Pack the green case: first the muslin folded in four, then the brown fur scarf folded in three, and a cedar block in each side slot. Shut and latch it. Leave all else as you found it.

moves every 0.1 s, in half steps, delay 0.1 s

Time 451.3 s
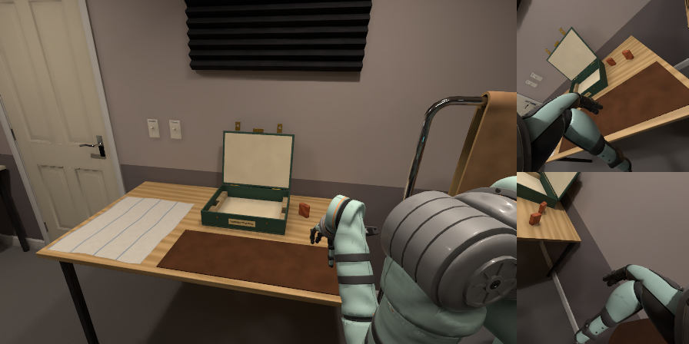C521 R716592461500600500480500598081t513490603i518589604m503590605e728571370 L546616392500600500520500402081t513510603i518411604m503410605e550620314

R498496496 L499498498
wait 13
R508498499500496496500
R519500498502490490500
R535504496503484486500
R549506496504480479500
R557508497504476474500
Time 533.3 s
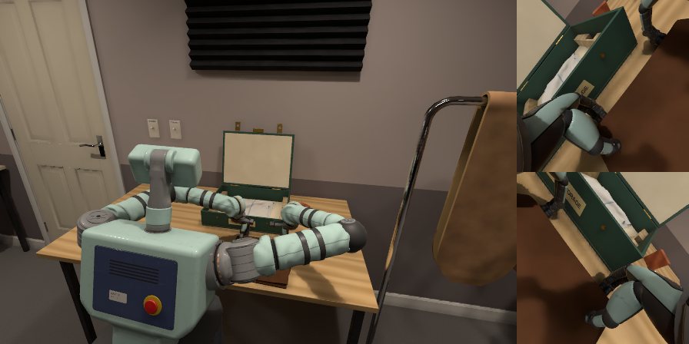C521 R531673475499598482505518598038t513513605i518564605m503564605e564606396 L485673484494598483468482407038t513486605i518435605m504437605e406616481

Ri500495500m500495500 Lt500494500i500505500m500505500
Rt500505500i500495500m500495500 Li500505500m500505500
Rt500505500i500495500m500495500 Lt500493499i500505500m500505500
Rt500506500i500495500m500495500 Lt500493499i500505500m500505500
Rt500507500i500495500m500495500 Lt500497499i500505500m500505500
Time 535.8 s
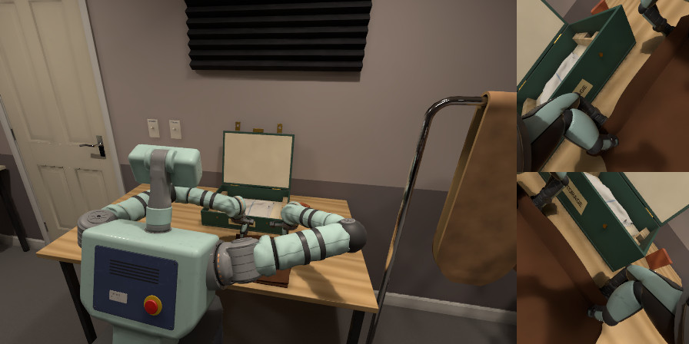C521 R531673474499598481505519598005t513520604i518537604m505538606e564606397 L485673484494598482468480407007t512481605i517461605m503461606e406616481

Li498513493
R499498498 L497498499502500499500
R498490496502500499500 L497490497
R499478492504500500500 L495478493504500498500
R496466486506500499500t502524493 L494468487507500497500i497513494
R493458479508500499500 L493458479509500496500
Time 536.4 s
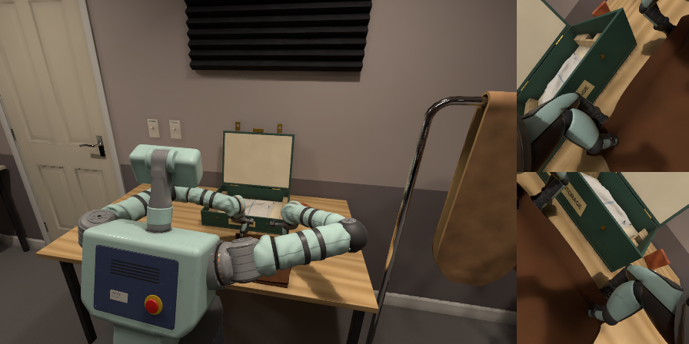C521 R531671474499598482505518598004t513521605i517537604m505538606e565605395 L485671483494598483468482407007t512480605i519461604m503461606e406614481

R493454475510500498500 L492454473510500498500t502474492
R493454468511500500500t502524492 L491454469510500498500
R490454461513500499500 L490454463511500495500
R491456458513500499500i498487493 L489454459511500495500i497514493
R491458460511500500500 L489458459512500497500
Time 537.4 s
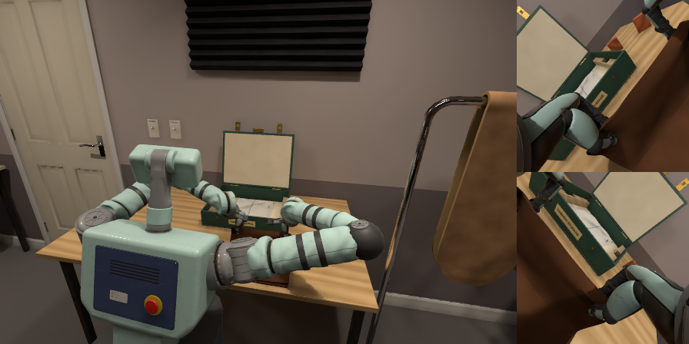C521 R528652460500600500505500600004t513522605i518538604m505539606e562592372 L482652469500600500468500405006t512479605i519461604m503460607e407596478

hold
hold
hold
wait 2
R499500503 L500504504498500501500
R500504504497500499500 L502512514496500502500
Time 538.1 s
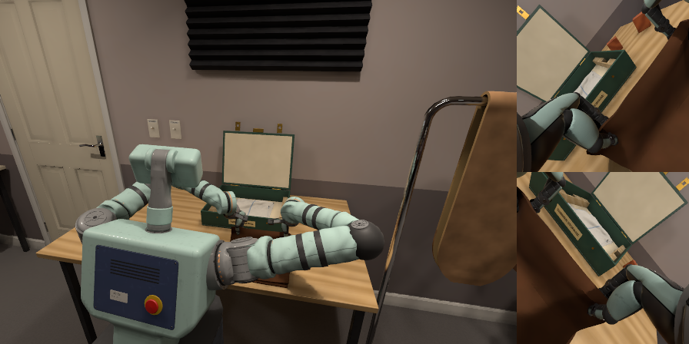C521 R528652460500600500505500600004t513522605i518538604m505539606e562592372 L482652469500600500468500405006t512479605i519461604m503460607e407596478

R500512509496500500500 L503524527492500501500
R501516513496500500500 L504534535488500503500
R502518514496500500500 L506540539488500503500
R500520515496500500500 L506540539489500505500
R500520515494500501500 L505538533489500505500
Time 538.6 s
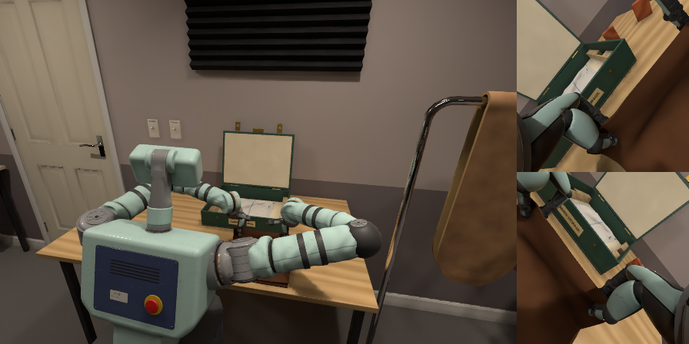C521 R529657463500600496505504600004t513522605i518538604m505539606e563594377 L484661477497600491468491406006t512479605i519461604m503460607e406605481

R502520514491500500500 L503534523492500501500
R501520513491500500500 L501530517494500501500
R501520513491500500500 L499526513494500502500
R501514508494500501500 L499518507
R500506504496500500500 L499510503
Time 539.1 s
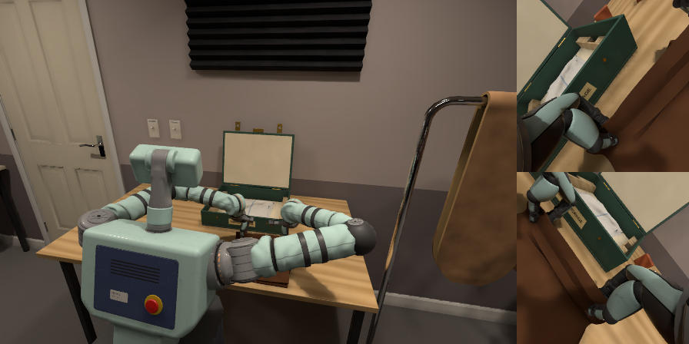C521 R530663467499599488505512599004t513522605i518538604m505539606e565599386 L485670483494598483468482407006t512480605i519461604m503461606e406613481

R498500501 L498502501499500498500
hold
L496498500500500500500
hold
hold
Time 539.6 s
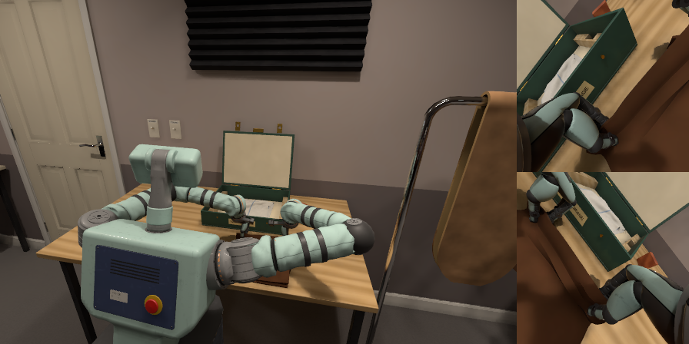C521 R530665468499599486505514599004t513522605i518538604m505539606e565600387 L485672484494598482468481407006t512480605i519461604m503461606e406615481

R496500502500498500500
R493504505498496501500
R491508508496494500500
R488512512494492501500
R484516513494492501500
R484516513495492498500
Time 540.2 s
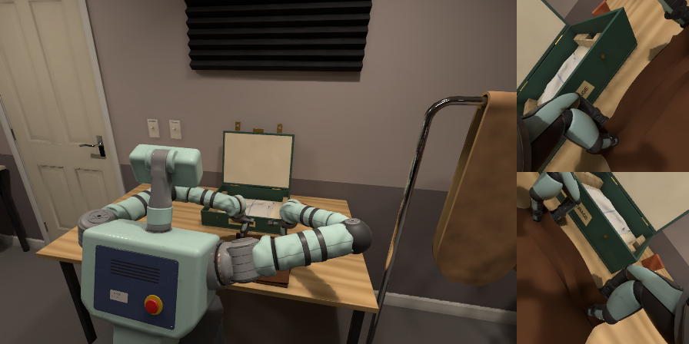C521 R528667470499599483501517599004t513522605i518538604m505539606e565602391 L485672484494598482468481407006t512480605i519461604m503461606e406615481

R488510512496494500500
R492504508i498488494
Rt500516495i499498498m499501498
R497498499t499501499i500516502m499518501
Rt499490500i500527502m499526502
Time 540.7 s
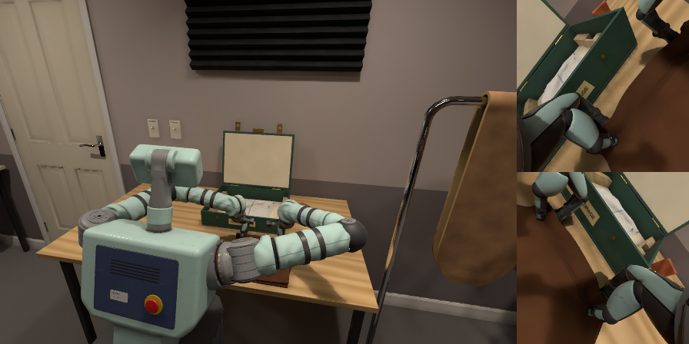C521 R526670473500598480497520598004t513522605i517539604m505539606e564605396 L485672484494598482468481407006t512480605i519461604m503461606e406614481

Rt500486500i500524500m499526499
Ri500518499m499515498
Ri500508499
Rt500498500m500502500
hold
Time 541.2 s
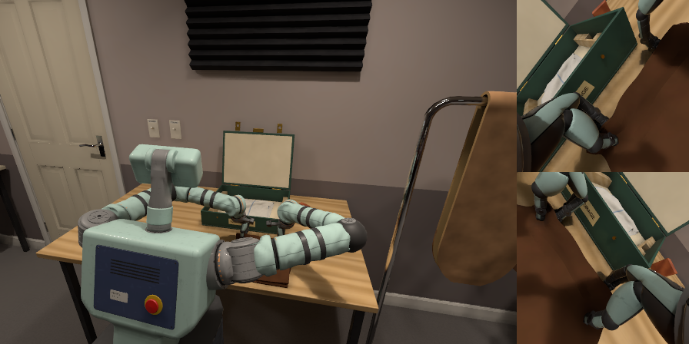C521 R526671473500598480497520598045t513510604i518568605m503568605e564605396 L485672484494598482468481407006t512480605i519461604m503461606e406614481

hold
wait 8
R497500497
R497504497
R498506494
R498508494
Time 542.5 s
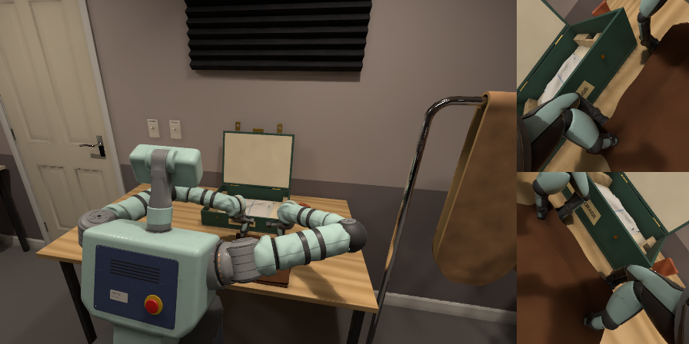C521 R526672472500598480497520598047t513510604i518569605m503569605e564606397 L485672484494598482468481407006t512480605i519461604m503461606e406614481

R497506493
R497508488
R497508488497498499500
R498510490t500504500i500496501m500497500
Rt500506500i501494501m500495500
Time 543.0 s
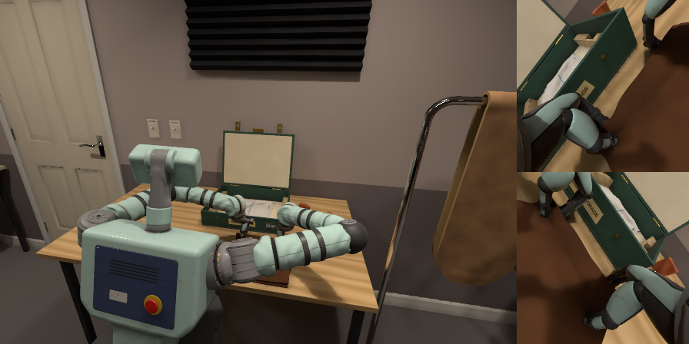C521 R526672471501598481496519598047t513510604i517572605m503569605e565606395 L485672484494598482468481407006t512480605i519461604m503461606e406615481

Rm500495500
Rt500504500i501495500m500495500
Rt500504500m500495500
Rm500495500
Rt500504500i500499500m500495500
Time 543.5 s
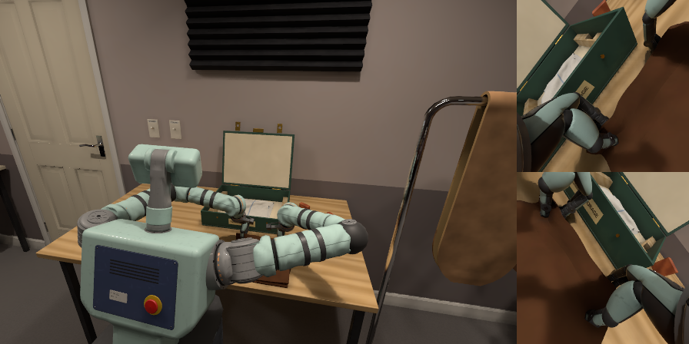C521 R526672471501598481496519598039t513515605i517571605m504561605e565606395 L485672484494598482468481407006t512480605i519461604m503461606e406615481

Rt500504500m500495500
Rt500505500m500495500
Rm500495500
Rt500505500i501498501m500495500
Rt500505500m500494500
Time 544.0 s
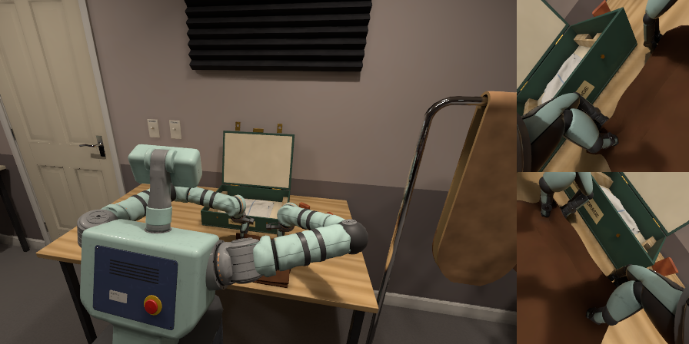C521 R526672471501598481496519598033t513518605i517573604m504554606e565606395 L485672484494598482468481407006t512480605i519461604m503461606e406615481

Rt500506500m500494500
Rt500506500i501499501m500494500
Rt500507499m500494499
Rt500508499m500493499
Rt500508499m500493499
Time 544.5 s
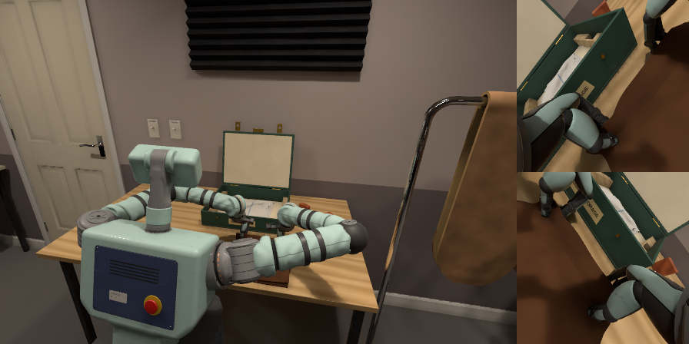C521 R526672471501598481496519598025t513522605i517573605m503547606e565606395 L485672484494598482468481407006t512480605i519461604m503461606e406615481

Rt500502499m500494499
Rm500493499
Rt500508498i500497500m500497498
Rt501516496i500492500m501496497
Rt502523493i500487499m501495496
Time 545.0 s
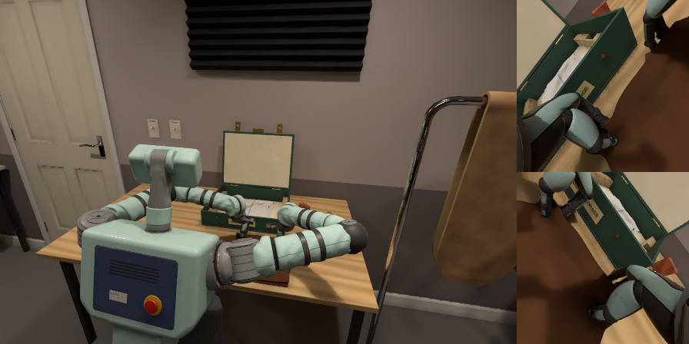C521 R526672471501598481496519598021t513523605i517572605m503542606e565606395 L485672484494598482468481407006t512480605i519461604m503461606e406615481

Rt502522492i500486499m501494496
Rm500492496 L499498498
Rt502520493i500494500m500491496
Rt502519493m500490496
Rt502520493i500497500m501489496
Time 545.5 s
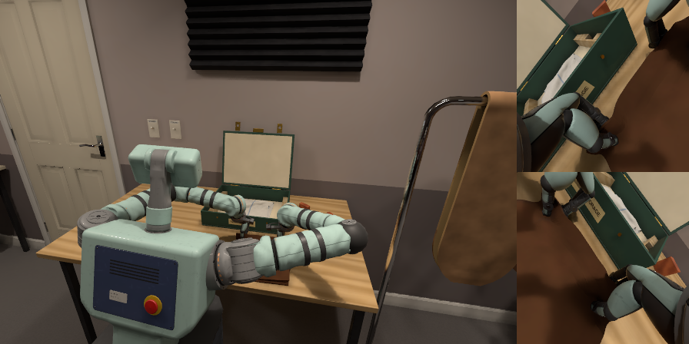C521 R526673470501598480496520598009t513530604i517558604m503544606e565606395 L485672484494598482468481407006t512480605i519461604m503461606e406615481

Rt502520492i500497499
Rt503521492i500496499m502488495
R501502497m502487495 L499496498
R502496495503502501500 L498490496502500499500
R501486493504504500500t502522491 L495482493504500498500
R502472490506504499500 L494472487506500498500
R503462488509504500500i500498499 L492466482506500498500
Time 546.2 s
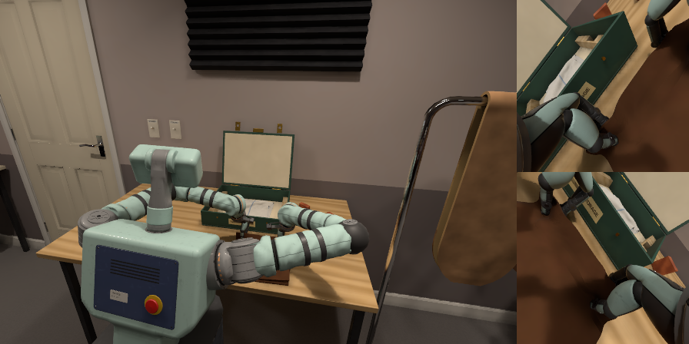C521 R526671470500598481497519598005t515531604i517555604m507544608e565605394 L485670483494598483468482407006t512480605i519461604m503461606e406613481

R504456483511504500500 L491462475507500497500
R500452476513506499500 L491458469510500498500
R500452470513506499500 L490454461512500497500e505470496
R500454465513504501500 L490454456513500494500
R498456466513504501500 L489458459511500495500
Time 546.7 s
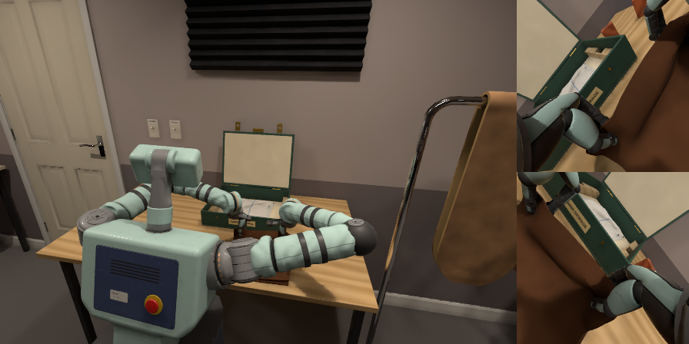C521 R528660465500600492502508600004t516533604i518554603m507545608e564597383 L483660476497600492468492406006t512480605i519461604m503461606e406604481

R497464473511504500500 L490466467510500498500
R498476481506504499500 L493476479506500499500
R500486491 L497486488
L498494494
hold
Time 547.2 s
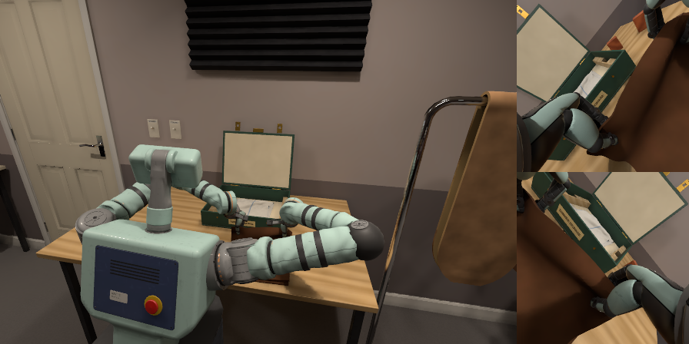C521 R528653459500600500505500600004t516533604i518554603m507545608e562592372 L482652469500600500468500405006t512479605i519461605m503460607e408596478

L497498499502500499500
hold
hold
hold
hold
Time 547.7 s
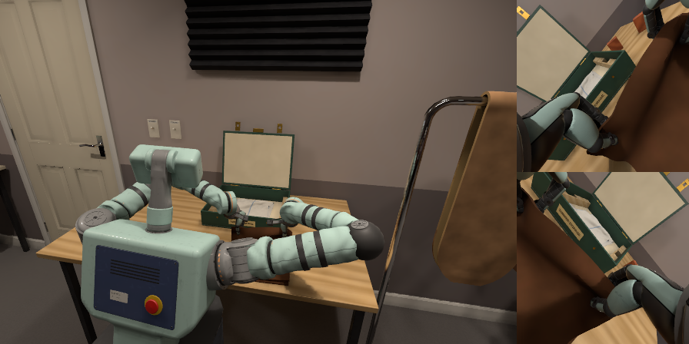C521 R528652459500600500505500600004t516533604i518554603m507545608e562592372 L482652469500600500468500405006t512479605i519461605m503460607e408596478

R499484498502500499500 L497484499502500499500
R500466500504500500500 L496468502504500498500
R500446504509500500500t499520492 L496448502507500497500
R501430506511500500500 L497430503509500496500
R501418506513500499500 L498418505512500497500i497514493
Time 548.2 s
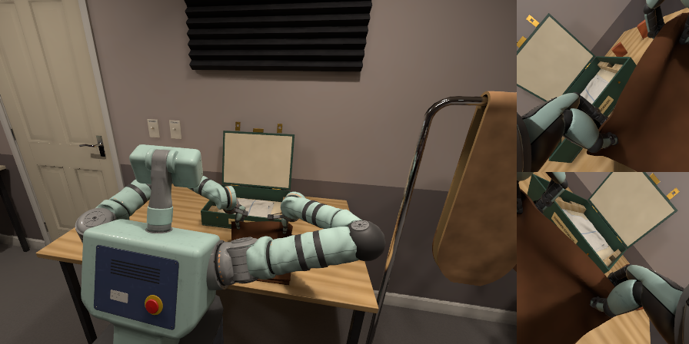C521 R528644460500600505505495600004t516533604i518554603m507545608e561590370 L482644470501600504468504405006t512479605i519461605m503460607e407591477

R501414508513500499500 L498414505514500496500
R501412508513500499500t499520491 L498414505513500494500e488462488
R501412508513500499500e502500499 L499414507511500495500e488468488
R499414513513502499500 L497416512512500497500e488466488
R497418519511500500500 L495420518512500497500e485474491
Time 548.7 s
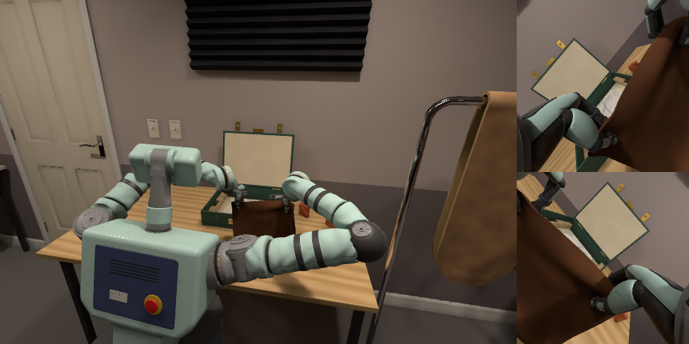C521 R529621463501599516505484599004t516534604i518555603m507545609e559588366 L483621472505599515468516406006t512479605i518460605m503460607e404578473

R494418527509500500500 L491420526509500496500
R490420533508500499500 L488422532507500497500
R486422537508500499500 L485422535507500497500
R483426536508500499500 L481426537507500497500
R476434535508502499500 L474434535507500497500
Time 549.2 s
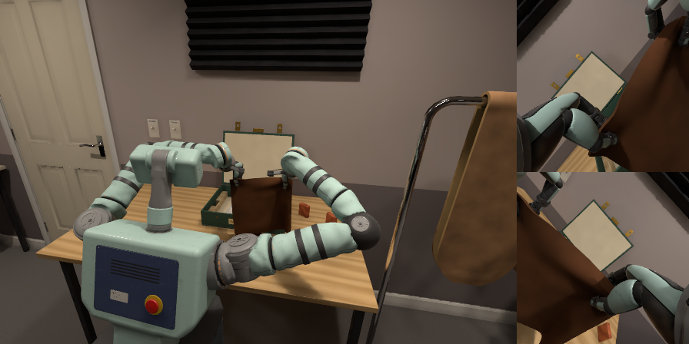C521 R527600472501597524504476597003t517534604i518555603m507546609e562589378 L480600481508597522469524408006t512478605i518460605m503460607e399571471

R465442535508502499500 L464442533508500499500
R455452533508500499500 L455452533508500499500
R452462530508500499500 L451464528507500497500
R461474521506500499500 L460476519506500498500e467512514
R476484510i499497499 L474482511
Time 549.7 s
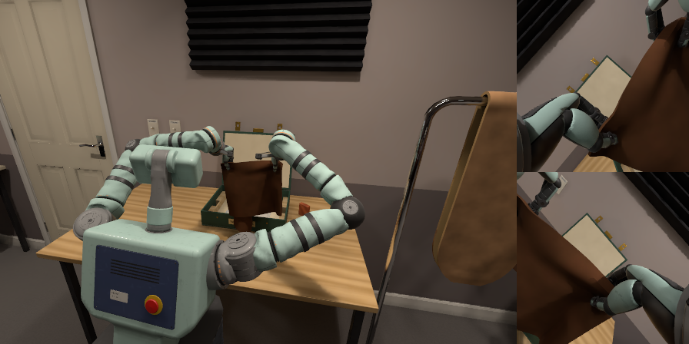C521 R517587482502595530505470595003t517534604i518555603m507546609e560587397 L470587490510595528469530410006t512478605i518460605m503460607e388569472

R490492502 L488490503
R497494497
L497496497502500499500
hold
hold
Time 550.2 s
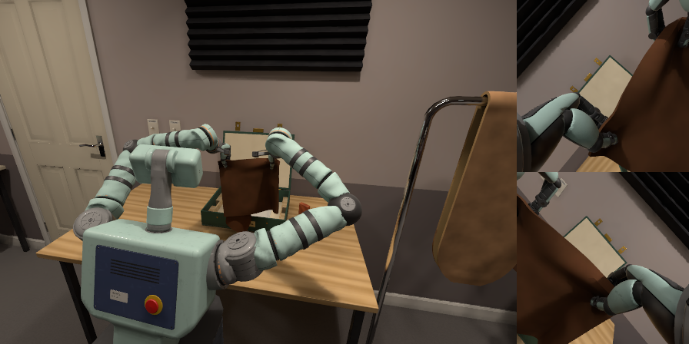C521 R515586482502595531505469595003t517534604i518555603m507546609e559587400 L468586492510595529469531410006t512478605i518460605m503460607e385570473

hold
hold
hold
hold
hold
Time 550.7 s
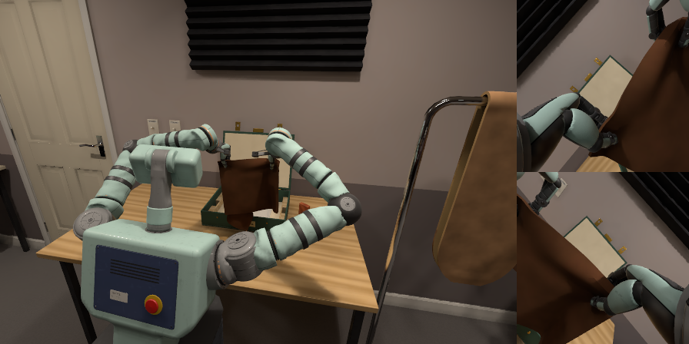C521 R515586482502595530505469595003t517534604i518555603m507546609e559587400 L468586492510595529469531410006t512478605i518460605m503460607e385570473

hold
hold
hold
hold
hold
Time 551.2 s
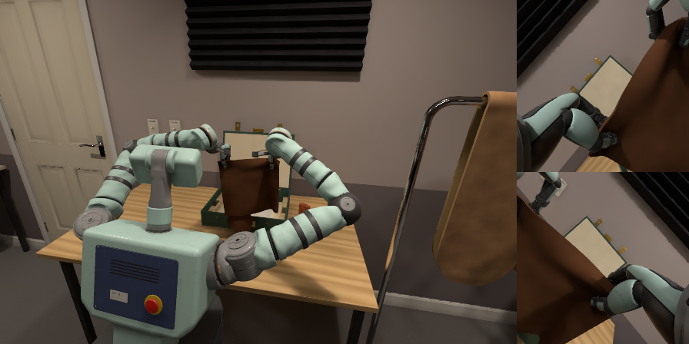C521 R515586482502595530505469595003t517534604i518555603m507546609e559587400 L468586492510595529469531410006t512478605i518460605m503460607e385570473

hold
hold
hold
hold
hold
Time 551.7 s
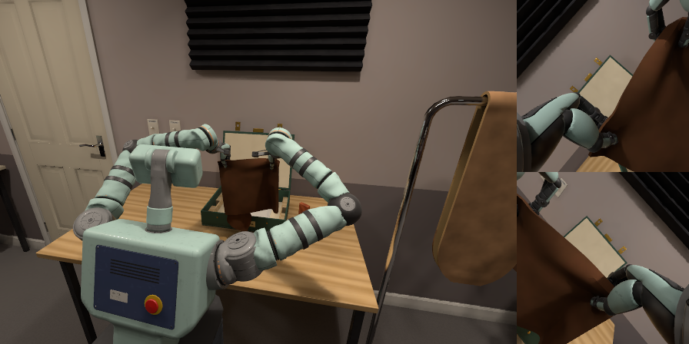C521 R515586482502595530505469595003t517534604i518555603m507546609e559587400 L468586492510595529469531410006t512478605i518460605m503460607e385570473

hold
hold
hold
hold
hold
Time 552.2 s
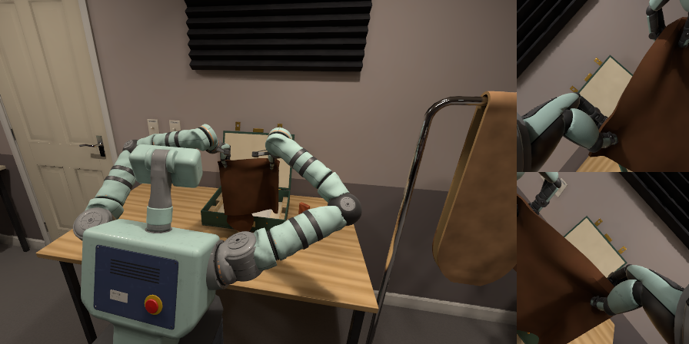C521 R515586482502595530505469595003t517534604i518555603m507546609e559587400 L468586492510595529469531410006t512478605i518460605m503460607e385570473

hold
hold
hold
hold
hold
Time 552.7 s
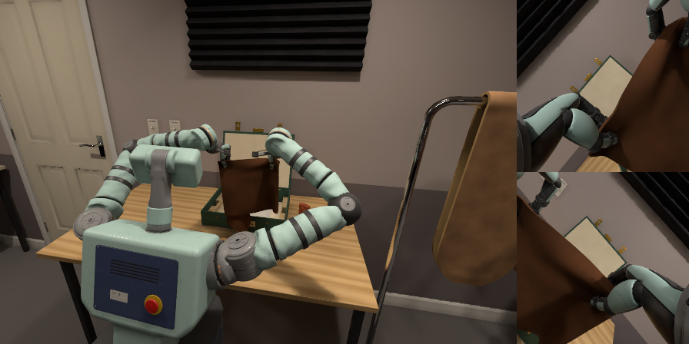C521 R515586482502595530505469595003t517534604i518555603m507546609e559587400 L468586492510595529469531410006t512478605i518460605m503460607e385570473

hold
hold
hold
hold
hold
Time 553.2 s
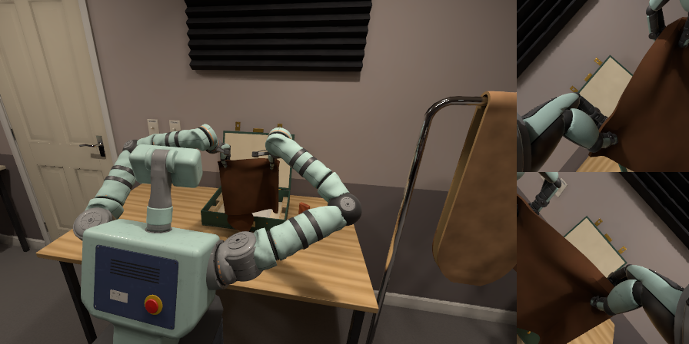C521 R515586482502595530505469595003t517534604i518555603m507546609e559587400 L468586492510595529469531410006t512478605i518460605m503460607e385570473

hold
hold
hold
hold
hold
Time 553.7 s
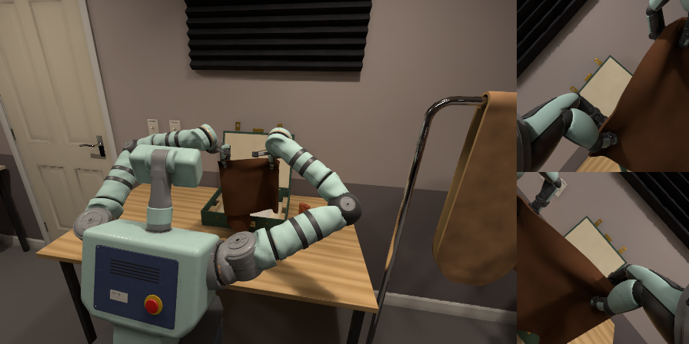C521 R515586482502595530505469595003t517534604i518555603m507546609e559587400 L468586492510595529469531410006t512478605i518460605m503460607e385570473

hold
hold
hold
hold
hold
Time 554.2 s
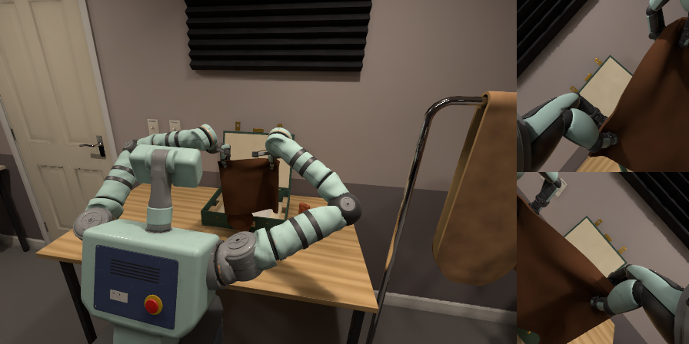C521 R515586482502595530505469595003t517534604i518555603m507546609e559587400 L468586492510595529469531410006t512478605i518460605m503460607e385570473

hold
hold
hold
hold
hold
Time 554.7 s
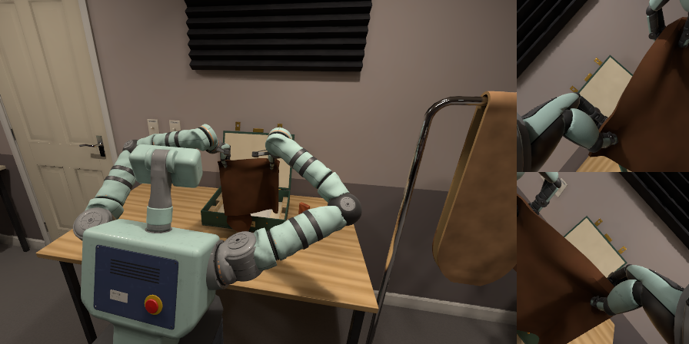C521 R515586482502595530505469595003t517534604i518555603m507546609e559587400 L468586492510595529469531410006t512478605i518460605m503460607e385570473

hold
hold
hold
hold
hold
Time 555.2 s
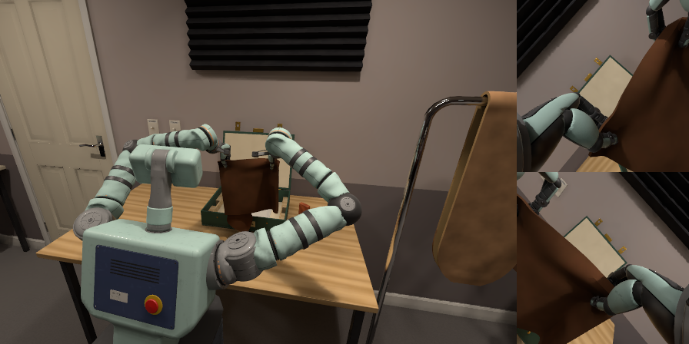C521 R515586482502595530505469595003t517534604i518555603m507546609e559587400 L468586492510595529469531410006t512478605i518460605m503460607e385570473

hold
hold
hold
hold
Le508516509
Le513536520
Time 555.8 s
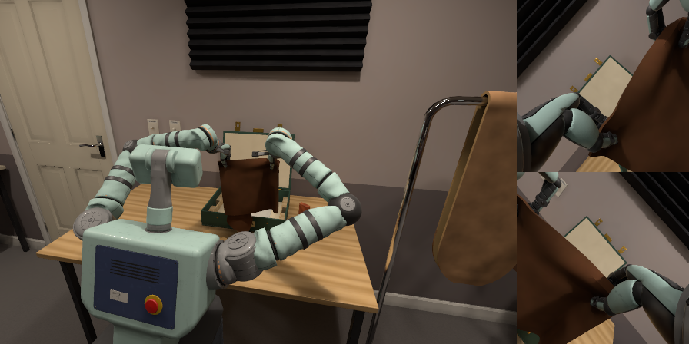C521 R515586482502595530505469595003t517534604i518555603m507546609e559587400 L468586492510595529469531410006t512478605i518460605m503460607e385570473

L497498499e522550525
R498498496 L498498496e524544520
R499500487498498501500 L499500487494500502500e518520507
R500500474494498501500 L501502471489500505500e514498496
R503506453487496499500 L504506448482500508500
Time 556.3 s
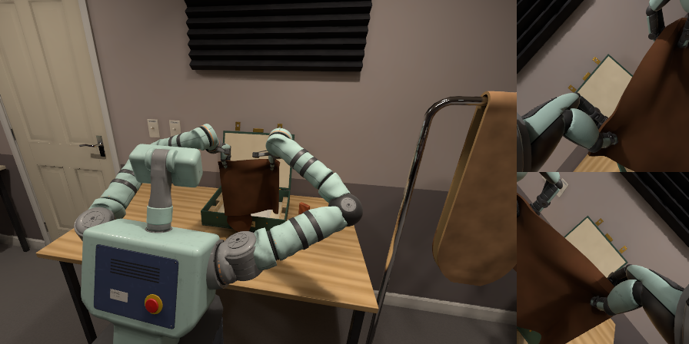C521 R515587481501596529504471596003t517534604i518555603m507546609e559587399 L469587490509596526469527409006t512478605i518460605m503460607e390577477

R505510437480492500500 L505512432474500509500
R506514428478490501500 L509514424469500509500
R505516426478490501500 L508516422468498512500
R498522431476490500500 L499522426472498510500e515484485
R488528438476488500500 L489528430477498508500
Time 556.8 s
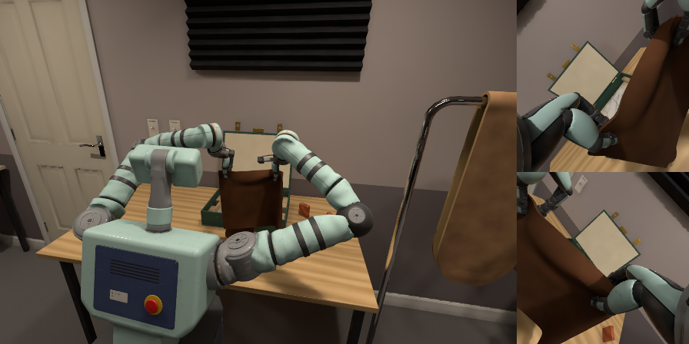C521 R517592463500599512496488599003t517534604i518555603m507545609e561586387 L471592470500600501469501405006t512479605i518461605m503461606e395568470

R477534447478486499500 L478534440485496505500
R470538452477488497500i500497500 L469538444492496501500
R466542458478488499500 L464540448494496501500
R463544464480488498500 L461542456494496502500e485504506
R456544480484490498500 L458542473493496503500e481516517
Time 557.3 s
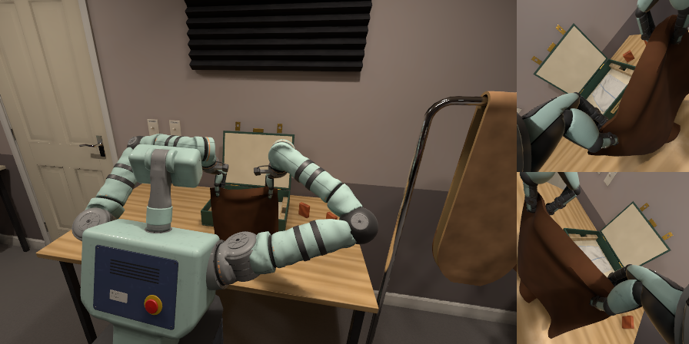C521 R511603449501600492485508598003t517534604i518554604m507545608e561587380 L465603454498600491472491404006t512479605i518461604m503461606e393565468

R451544497489492500500 L452544490490496502500e469524524
R446544512494494501500 L446544506488498503500e452518521
R443544520496496500500 L444544516487498506500e444520522
R441544524497498499500 L441542519487498506500
R441544526497498499500 L442544521486498504500
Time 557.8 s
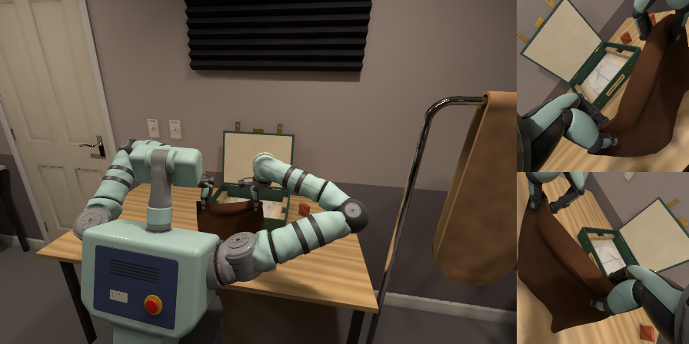C521 R497617450503599484479516596003t517534604i518554604m507545608e561588393 L451616454495598481475481405006t512480605i518462604m503461606e382569473

R443542529 L443542525488498503500
R445538533501498502500 L443538529489498505500
R443534536 L445536533491498504500e438554518
R442534538504500500500 L444534537493498503500
R444532542507500501500 L443532540493498503500
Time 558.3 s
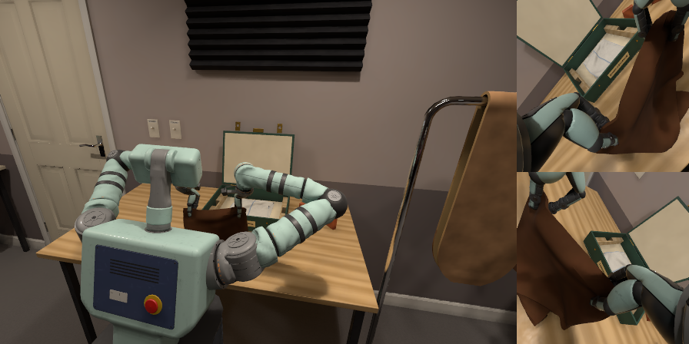C521 R481628459504599484477517596003t517534604i518554604m507545608e555591415 L435628462493596471477471407006t512480605i518462604m503462606e365581479

R444532542 L445532539493498503500
R446532541505500502500 L445532539494498502500
R449528538 L448528536494500502500
R468516523504502500500 L468516521496500502500
hold
